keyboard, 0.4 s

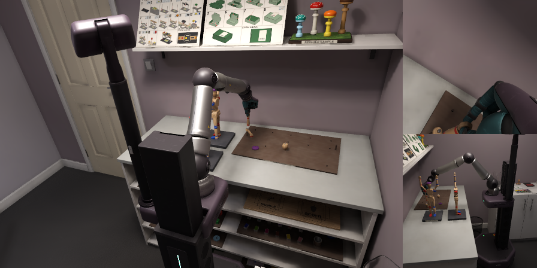R 206 693 1400, 0 100 -1, 49 0 87, 0, tips 15 37 124, 16 55 126, 7 44 64, -10 42 57, -22 41 52. Base. Camera 859, -5 50 87, 99 10 0

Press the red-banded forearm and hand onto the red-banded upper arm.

> a3 f3 w2
